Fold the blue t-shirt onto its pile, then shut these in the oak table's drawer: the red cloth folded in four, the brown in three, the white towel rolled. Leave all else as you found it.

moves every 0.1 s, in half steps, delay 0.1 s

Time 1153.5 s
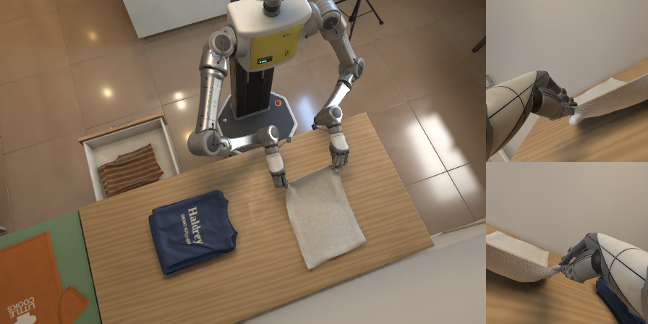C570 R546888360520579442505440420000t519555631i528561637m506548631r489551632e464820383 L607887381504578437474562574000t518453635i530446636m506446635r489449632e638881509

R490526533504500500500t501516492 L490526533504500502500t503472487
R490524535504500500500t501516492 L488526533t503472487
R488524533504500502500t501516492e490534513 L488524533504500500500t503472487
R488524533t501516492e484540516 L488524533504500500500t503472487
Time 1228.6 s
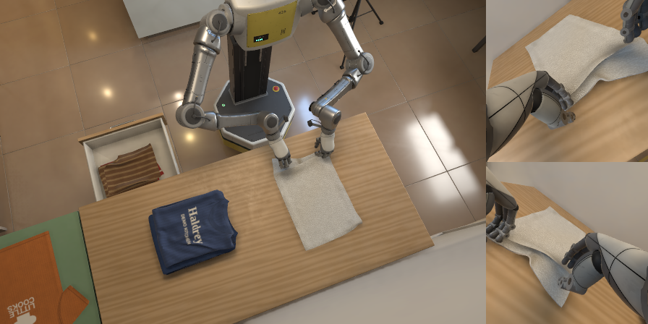C570 R550898394513599489540485410029t515529634i525574636m507574635r488574632e447831418 L594909410485597516476480595014t516464634i525434636m506435635r489434631e642863502

R494500513494500499500 L491504525502500500500e505502507
R494498513494500499500 L491504525r499500501
R495498511496500498500 L491502525
R497500512496500498500t500501500i500498500m500499500r500498500 L493502523500500500500t500502500i499499499m499497501r500498500
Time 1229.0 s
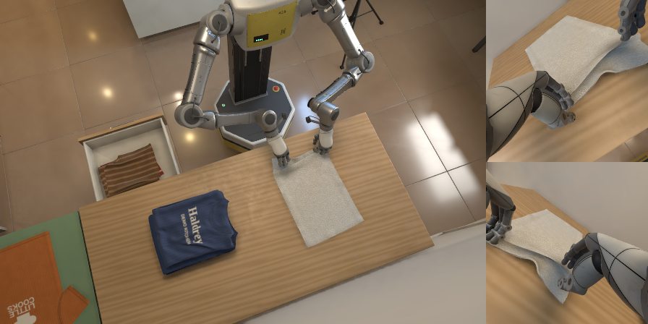C570 R549898396514598486540481410029t515528634i525573636m507573635r488574632e445833420 L592909415485597516476480595013t516464634i525434636m507435635r489434631e643864505

R497500512494500499500t500503500i500497499 L494494517490500497500t499505500i499494499m499493501r500495500
R497500512492500499500t501508499i500494499m500498500 L495486511479500491500t499506500i499493499m499491501r500493500
R497500510492500497500t500499500i500499500m500501500 L495482507473500491500i500495500m500492500r500496500
R497500510492500497500t500499500i500501500m500499500 L495480505473500491500m500498499
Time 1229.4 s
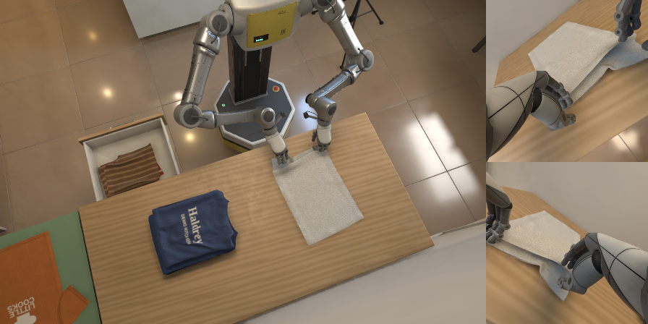C570 R548899398515597482540477411024t515531634i525570635m507572635r488572632e444836421 L591908418488599509475489596023t515468634i524430635m506429636r489429631e644867509

R497500510492500497500 L495478505473500491500m500501499
R497500508494498497500m500499500e500504504 L495480505473500491500m500503499
R497500508494500497500i500501500e500502502 L494480503471500490500m500502500
R497500510492500497500 L496480503471500490500
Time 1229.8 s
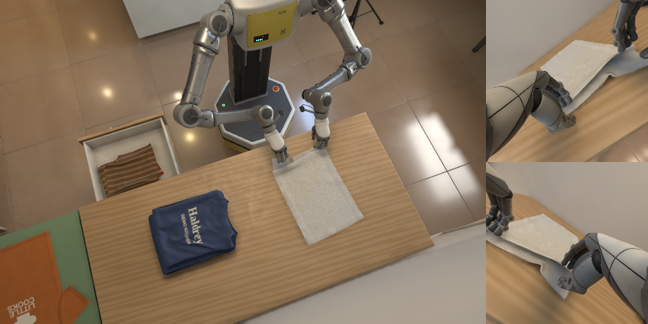C570 R548899399517596477540472413025t515530634i525571635m507572635r488572632e443838423 L591904418495599488475510596027t515470634i525428635m506427635r489428631e643870516

R497502510492500497500 L495480505471500490500
R497500510494500497500 L493482505473500491500
R499498506496500500500 L496488503483500494500e499504512
Le504498500
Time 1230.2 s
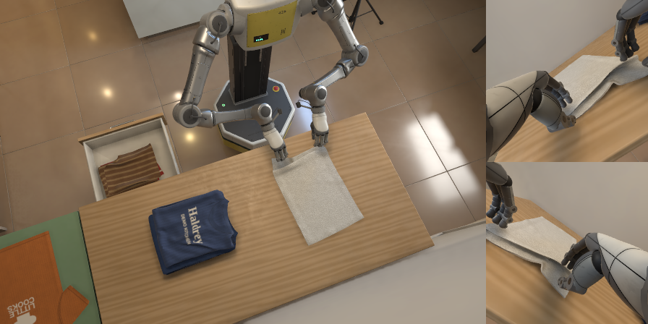C570 R547899401519594472539466414026t515530634i525572635m507572635r488572632e442840424 L590900417502595468477532592026t515471634i525428635m506428635r489428631e641874522

hold
R500500502
hold
hold
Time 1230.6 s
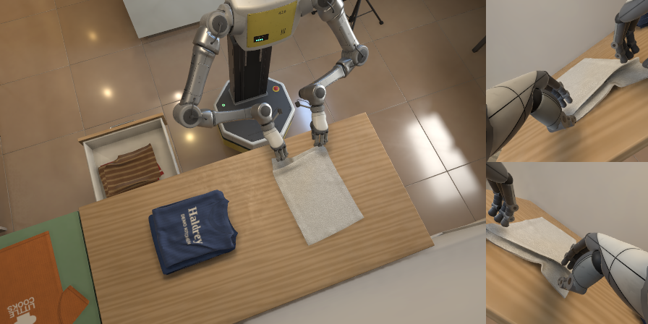C570 R547899401519594471539466414026t515530634i525572635m507572635r488572632e443840424 L590899417503594466477534591026t515471634i525428635m506428635r489428631e642873523

L498496504
R498498504
hold
R500498502 L498498502
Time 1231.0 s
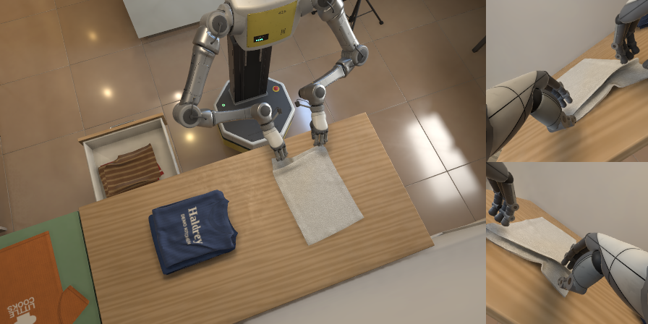C570 R547899401519594471539466414026t515530634i525572635m507572635r488572632e442840424 L590899417503594465477534591026t515471634i525428635m506428635r489428631e642874523

hold
L500498502
R500498500506500503500t500497500i500503500m500503500r500502500 L502500498504500500500t499504500i500496500m500495500r500496500
R500500496515500506500 L507502491508500503500t499508500i500493500m500492500r500492500
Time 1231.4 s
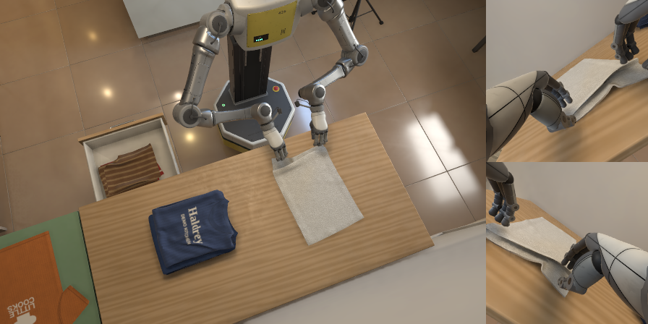C570 R547899401519594472539467414026t515530634i525572635m507572635r488572632e442840424 L589899417503594466477534591026t515471634i525428635m506428635r489428631e641874523

R501500494523500507500r500502500 L510504483512500503500t498510500i500490500m500489500r500489500
R501500494525500509500 L512504481512500503500t498511500i500489500m500489500r500489500
R503500494525500509500e513460477 L512504481511500505500t498510500i500490500m500490500r500490500
R502498496527500509500 L510504483511500505500m500494500
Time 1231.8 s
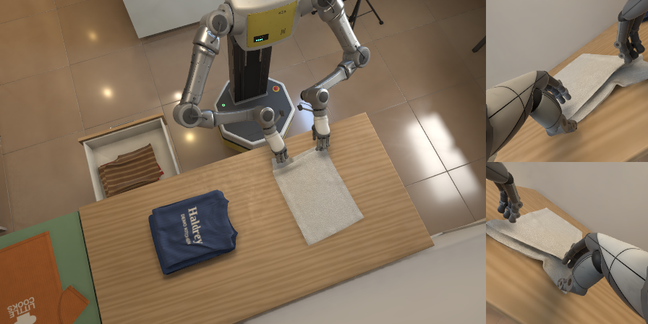C570 R547900400513598488541484410031t515527634i525575635m507575635r488575632e443835421 L592900414500597474476526594050t513482634i525416635m506416635r489415631e642872518

R500498496527500509500 L510502483512500503500
R501500494525500509500 L512502483512500503500t500501500
R501502494525500509500 L510504483511500505500
R503502494525500509500 L510504483511500505500
